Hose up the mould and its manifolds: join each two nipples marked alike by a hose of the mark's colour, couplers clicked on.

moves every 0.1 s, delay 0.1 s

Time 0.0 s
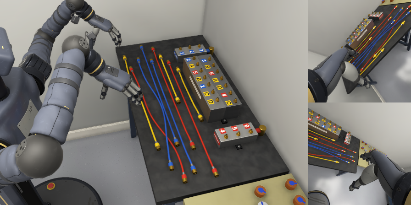C546 R473670416500600500600500496096t515488623i521606624m504606625r487607622l472604602e439636337 L444696527500600500400500504096t515512623i521394624m504394625r487393622l472396602e367704550

hold
Lm500502500
Li498500500m500519499r500511501l500502501
Li496500500m500544485r500542494l502524507
Li495500500m501555462r502563467l506554496
Lm502540457r503550448l507561468
Li498500500m502517470l505538455
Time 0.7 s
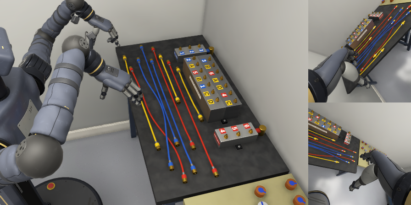C546 R473670416500600500600500496096t515488623i521606624m504606625r487607622l472604602e439636337 L444696527500600500400500504076t515512623i517395624m505448599r488450602l476438605e367704550

Lm501504488l501511465
Lm500501494l500500486
Lm500500495r500499495l501500495
Rm500498500 Ll501499497
Ri498500500m500481499r500489501l500498501 Lr500500498l501500499
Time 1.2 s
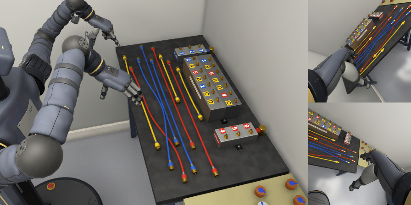C546 R473670416500600500600500496096t515488623i521606624m504606625r487607622l472604602e439636337 L444696527500600500400500504072t515512623i515394624m506456575r490460568l479462562e367704550

Ri496500500m500456485r500458494l502476507 Lr500500499l500499499
Ri495500500m502445462r502437467l506446496
Rm502460457r503450448l507439468
Ri498500500m502483470l505462455
Rm501496487l501489465
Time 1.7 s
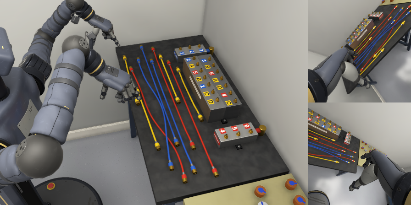C546 R473670416500600500600500496072t515488623i516604624m506545585r490540580l478541586e439636337 L444696527500600500400500504072t515512623i515394624m506456574r490460566l479461560e367704550

Rm500499494l500500486
Rm500500495r500501495l501500495
R500498500l501501497 L500498500
R500492500r500500498l501500499e500492500 L500492500e500492500
R500485500r500500499l500501499e500484500 L500485500e499484500
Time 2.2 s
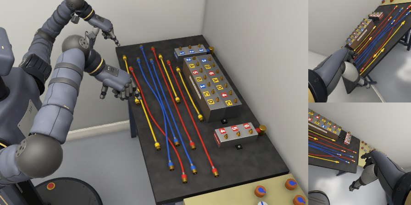C546 R473669416500600500600500496072t515488623i515605624m506544574r490540567l479538561e439636337 L444696527500600500400500504072t515512623i515394624m506456574r490460566l479461560e367704550

R499479499e500480500 L499479499e501480500
R499474499e499479501 L499474499e504478501
R500476500e499479501 L500476500e503478501
R500481500e500480500 L500480500e500480500
R500480500e500480500 L500480500e500480500
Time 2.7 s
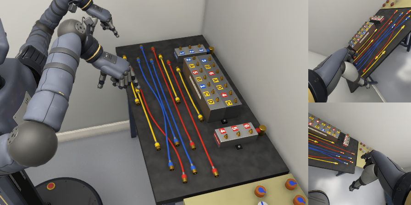C546 R473657416500600500600500496072t515488623i515606624m506544574r490540566l479539560e438625337 L444683527500600500400500504072t515512623i515394624m506456574r490460566l479461560e368693550

R500480500e500480500 L500480500e500480500
R500482500e500481500 L500482499e499481500
R500482499e500482500 L500482499e499482500
R500481499e500482500 L500482500e500482500
R500482500e501482500 L500482500e499482500
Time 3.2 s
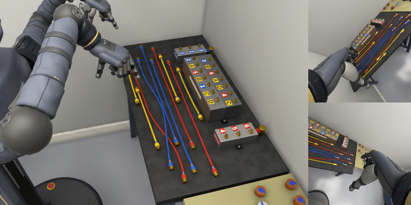C546 R473646416500600500600500496072t515488623i515606624m506544574r490540566l479539560e438615337 L444673527500600500400500504072t515512623i515394624m506456574r490460566l479461560e368682550

R500486500e501482499 L500485500e497483499
R500492500e501487499 L500492500e496489499
hold
hold
hold
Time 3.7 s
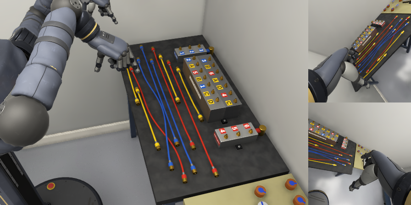C546 R473641416500600500600500496072t515488623i515606624m506544574r490540566l479539560e439607337 L444668527500600500400500504072t515512623i515394624m506456574r490460566l479461560e367675550

hold
hold
hold
L500501500
L501503501500499500500
L502505503
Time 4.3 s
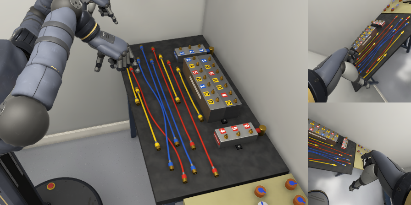C546 R473641416500600500600500496072t515488623i515606624m506544574r490540566l479539560e439607337 L444668527500600500400500504072t515512623i515394624m506456574r490460566l479461560e367675550

L503508504499498501500e501508499
L504511504499497501500e504510498
L505513504499497501500e502510498
L506516505499498502500e502511498
L507518505499497502500e505513497
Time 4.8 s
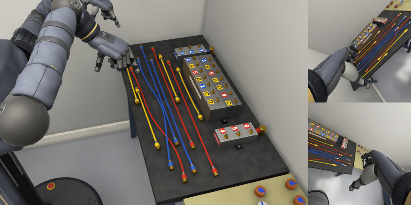C546 R473641416500600500600500496072t515488623i515606624m506544574r490540566l479539560e439607337 L446674529498600498400498499072t515512623i515394624m506456574r490460566l479461560e367679549

L508519503499497502500e505515497
L510522501499498502500e507517496
L511524500499498502500e508518495
L513525498499498502500e510520494
L514526495e511520493
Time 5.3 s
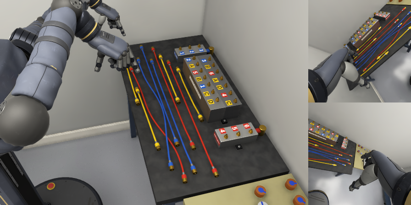C546 R473641416500600500600500496072t515488623i515606624m506544574r490540566l479539560e439607337 L451686530494600496400494495072t515512623i515394624m506456574r490460566l479461560e371687547

L516526492500500502500e512519494
L518526488e518519492
L520526485501501501500e519520491
L521525481501503501500e520518491
L521523478502504501500e523517490
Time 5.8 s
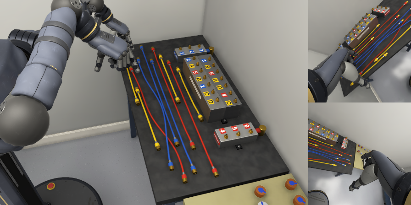C546 R473641416500600500600500496072t515488623i515606624m506544574r490540566l479539560e439607337 L461701524490599496401490496072t515512623i515394624m506456574r490460566l479461560e380698543

L522520475503504500500e525516489
L523518472503505500500e526514488
L523515470503506499500e527512488
L523513468504507499500e527510488
L522510467505507498500e528508488
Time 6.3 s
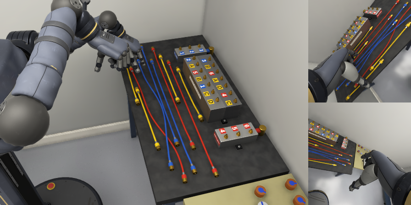C546 R473641416500600500600500496072t515488623i515606624m506544574r490540566l479539560e439607337 L474711510490599503401490505072t515512623i515394624m506456574r490460566l479461560e394706537

L521507467506507497500e527506488
L519505467506507497500
L518502468506507496500
L516500469506507496500
L514498471506507496500e523497490
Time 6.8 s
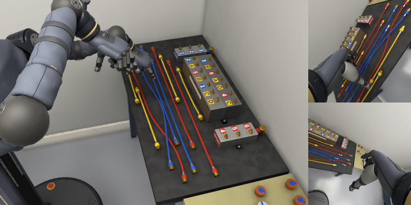C546 R473641416500600500600500496072t515488623i515606624m506544574r490540566l479539560e439607337 L486714492496599516402493517072t515512623i515394624m506456574r490460566l479461560e409708531

L513498474506506496500e520495493
L511497476506506496500e518496493
L509496479505505496500e516496493
L507496482505504496500e513496494
L506497484504504496500e511496495
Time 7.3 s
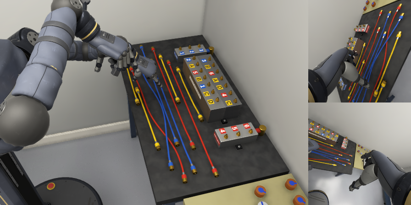C546 R473641416500600500600500496072t515488623i515606624m506544574r490540566l479539560e439607337 L493713480505596527404497528072t515512623i515394624m506456574r490460566l479461560e421706526

L505498487503504497500e509497496
L503498491503502498500e507498497
L502498495502501499500
L501499497
hold
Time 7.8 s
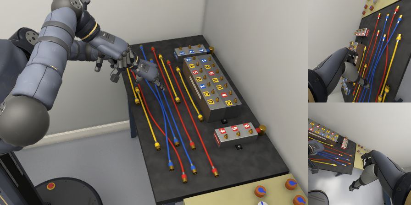C546 R473641416500600500600500496072t515488623i515606624m506544574r490540566l479539560e439607337 L495711474511594533405500532072t515512623i515394624m506456574r490460566l479461560e426705523

hold
hold
B500500503
B500500510
B500500520
B500500528
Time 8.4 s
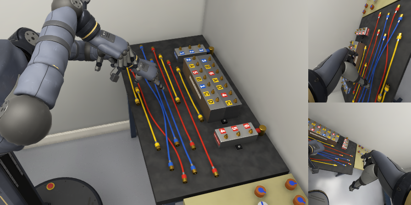C546 R473641417500600500600500498072t515488623i515606624m506544574r490540566l479539560e440607338 L494711476510594533405500530072t515512623i515394624m506456574r490460566l479461560e425705524

L499500502 B500500536
R499500502 B500500544
B500500551
B500500556
L500500501 B500500562
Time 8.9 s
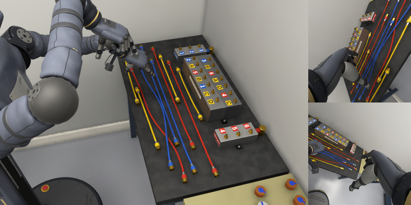C546 R471641436500600500599500514072t515488623i515606624m506544574r490540566l479539560e450607351 L482711497504594534401500514072t515512623i515394624m506456574r490460566l479461560e408705532

B500500567
L499500501 B500500572
R499500501 B500500575
L499499500 B500500578
B500500580
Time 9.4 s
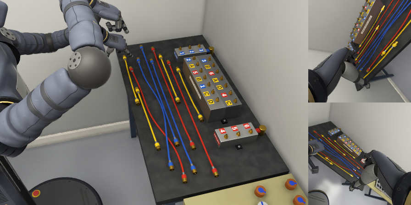C546 R461641465500600500591500541072t515488623i515606624m506544574r490540566l479539560e464607376 L455711527495594534401500487072t515512623i515394624m506456574r490460566l479461560e375705540

B500500580
B500500580
B500500579
B500500577
B500500574
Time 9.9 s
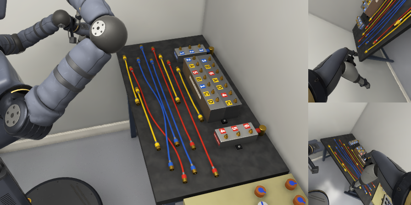C546 R441641492500600500575500567072t515488623i515606624m506544574r490540566l479539560e471607409 L416711550485594531410500457072t515512623i515394624m506456574r490460566l479461560e336704538

B500500571
B500500566
B500500560
B500500554
R501499499 B500500547
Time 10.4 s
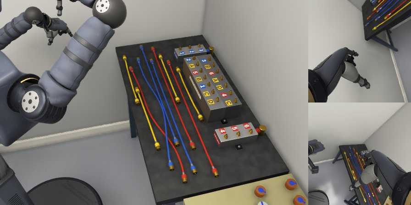C546 R418641509500600500555500583072t515488623i515606624m506544574r490540566l479539560e468607437 L380711559478594526423500436072t515512623i515394624m506456574r490460566l479461560e305704526

L501500499 B500500540
B500500532
B500500525
R502500499 B500500516
L502500500 B500500507
